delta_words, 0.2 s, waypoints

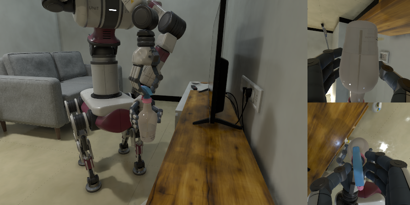R -25 143 650, 0 100 0, -90 0 -43, 26, tips 0 -23 145, 23 21 147, 0 21 147, -23 21 147. L -26 265 658, 15 31 -94, 99 0 16, 65, tips 0 42 144, 23 -37 147, 0 -40 147, -23 -38 147. Camera 404, 0 28 96, 100 0 0

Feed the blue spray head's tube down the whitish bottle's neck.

R right 1 away 1 tipaway 0 open 2t500499500i500501500m500502500r500501500 L up 1 tipaway 0 close 14t500473494i500516497m500516498r500515497
